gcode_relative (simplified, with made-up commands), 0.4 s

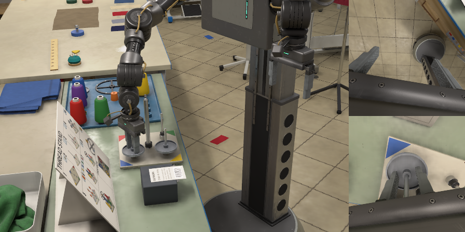R 579 -39 58, 0 0 -100, 0 -100 0, 36. L 367 478 412, 0 0 -100, 0 -100 0, 110. Base. Camera 1359 1268 984, -53 -71 -47, -79 61 -3

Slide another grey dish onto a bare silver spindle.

T1 G91 G1 X0.2 Y-0.4 Z29.9 A0.0 B0.1 C0.0 S35.9
